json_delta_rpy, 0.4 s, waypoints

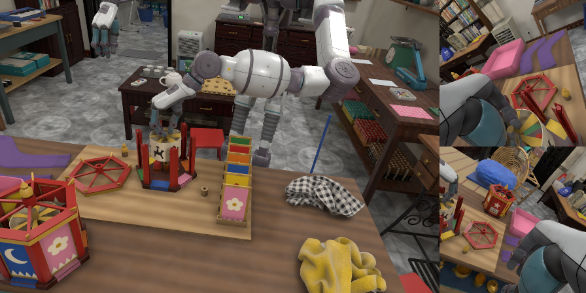R 602 -437 344, 0 0 -100, 98 18 0, 26, tips 22 35 153, 30 82 155, 6 81 154. L 758 -74 193, 3 -3 -100, -79 61 -4, 4, tips 21 -44 153, 30 -70 155, 6 -67 154. Camera 1465 425 694, -77 -33 -54, -44 89 8

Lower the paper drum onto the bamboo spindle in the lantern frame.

{"right": {"position": {"x": 0.1, "y": 0.3, "z": 0.7}, "rotation": {"roll": 0.5, "pitch": 0.3, "yaw": -0.2}, "thumb": {"thumb_x": 0.2, "thumb_y": -0.8, "thumb_z": 0.0}, "index": {"index_x": 0.0, "index_y": 0.1, "index_z": 0.0}, "middle": {"middle_x": 0.0, "middle_y": 0.2, "middle_z": 0.1}}, "left": {"position": {"x": 0.1, "y": -0.1, "z": -24.3}, "rotation": {"roll": -0.2, "pitch": -0.4, "yaw": 0.0}, "grip": 0.00, "thumb": {"thumb_x": 4.0, "thumb_y": -14.0, "thumb_z": -4.0}, "index": {"index_x": -1.0, "index_y": 12.0, "index_z": -4.0}, "middle": {"middle_x": 0.2, "middle_y": 1.8, "middle_z": -0.8}}}
